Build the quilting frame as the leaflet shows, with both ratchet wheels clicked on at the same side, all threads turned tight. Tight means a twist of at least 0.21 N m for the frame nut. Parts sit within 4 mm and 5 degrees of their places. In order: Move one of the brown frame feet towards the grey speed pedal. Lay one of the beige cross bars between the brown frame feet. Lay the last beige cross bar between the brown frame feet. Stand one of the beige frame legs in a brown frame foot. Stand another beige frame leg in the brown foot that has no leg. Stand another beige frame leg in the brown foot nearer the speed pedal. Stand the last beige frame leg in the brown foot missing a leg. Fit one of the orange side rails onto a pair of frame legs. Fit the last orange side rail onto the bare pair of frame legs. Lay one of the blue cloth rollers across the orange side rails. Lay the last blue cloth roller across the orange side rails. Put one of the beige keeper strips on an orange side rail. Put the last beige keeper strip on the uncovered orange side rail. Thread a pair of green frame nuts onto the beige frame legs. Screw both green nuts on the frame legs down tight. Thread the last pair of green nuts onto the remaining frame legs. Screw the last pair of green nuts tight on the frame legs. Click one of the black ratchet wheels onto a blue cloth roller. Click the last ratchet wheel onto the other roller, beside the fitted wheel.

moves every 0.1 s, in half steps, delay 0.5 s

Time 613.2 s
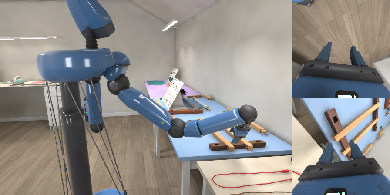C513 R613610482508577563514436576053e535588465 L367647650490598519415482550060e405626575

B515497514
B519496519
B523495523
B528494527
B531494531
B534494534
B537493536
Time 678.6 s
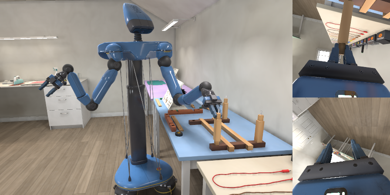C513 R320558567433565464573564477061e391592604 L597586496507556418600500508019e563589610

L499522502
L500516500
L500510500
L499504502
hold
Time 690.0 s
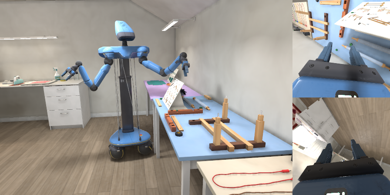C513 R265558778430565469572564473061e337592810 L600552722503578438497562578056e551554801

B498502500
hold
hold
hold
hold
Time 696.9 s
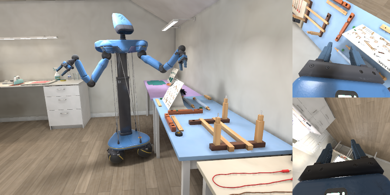C513 R271541737434565462574564480061e340575780 L591537715497583444455549575056e548542788

B530483518
B527485517
B524487515
B520489512
B515492509
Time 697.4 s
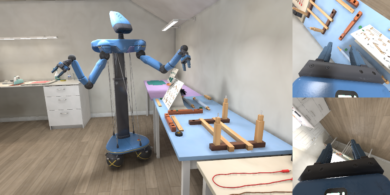C513 R277541701438565456576564487061e343575749 L598537705502583444449549571056e549542775

B510494506
B505497503
B502499501
B503500502
B507500503
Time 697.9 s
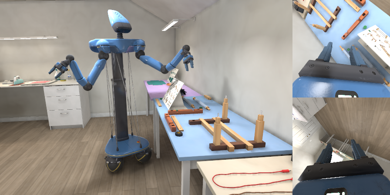C513 R283541677440565453576564491061e346575728 L604538700505583444445549568056e550542766

B511501505
B514501506
B518501507
B521502509
B524502510
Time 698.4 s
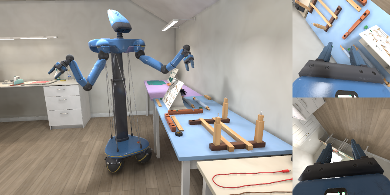C513 R285541673441565452576564492061e347575723 L605537700506583444445549567056e551542764

B526502511
B529502512
B531503514
B533503515
B535503515
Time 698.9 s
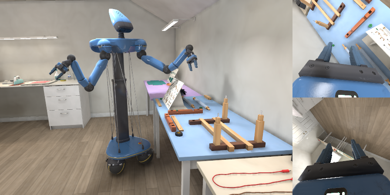C513 R294541661442565450577564494061e354575714 L613537697507583445443549566056e556542760

B536503515
B537503516
B537503516
B538504516
B538504516
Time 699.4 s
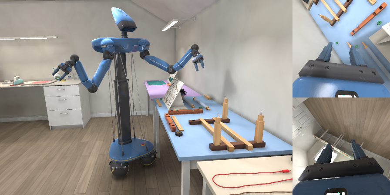C513 R311541640445565448577564498061e368575697 L628537692510583445439549563056e567542753

B537503516
B536503516
B535503515
B533503514
B531502514
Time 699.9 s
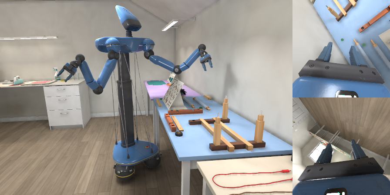C513 R333541616448565444577564503061e386575676 L646537688514583446436549559056e582542745

B529502513
B527502511
B524503510
B521502509
B518501508
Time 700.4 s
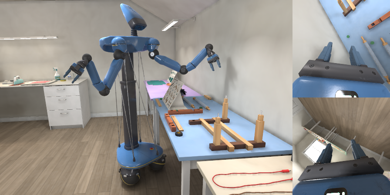C513 R355541595451565441576564507061e404575658 L663537685517583447432549555056e596542738

B514501506
B510501505
B507501503
B504500502
hold
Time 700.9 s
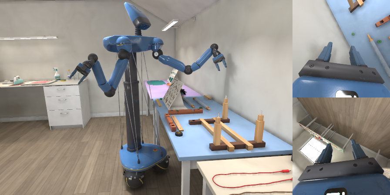C513 R371541581454565439576564510061e419575645 L676538683519583447430549552056e607542733

hold
hold
hold
hold
L502502504
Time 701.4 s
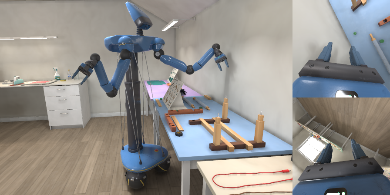C513 R376541576455565439576564511061e424575641 L679537683519583448429549551056e611542732

L503514519499498503500
L504528538498496505500
L505542558497494508500
L506554575496494509500
L507560581496494509500
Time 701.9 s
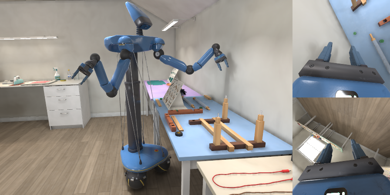C513 R376541577455565439576564511061e424575641 L679537683520583448429549551056e611542732

L506560584496492511500
L502558584496492511500
L497558584496492511500
L497558584496492511500
L498556586499492512500
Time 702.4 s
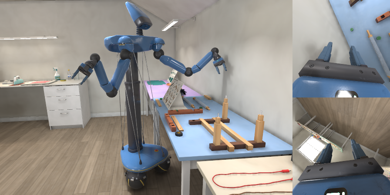C513 R376541576455565439576564511061e424575641 L680548698517583446424546547056e609548740

L499554588499492512500
L497554589499492512500
L496554589499492512500
L496552589501490511500
L493552589502490513500
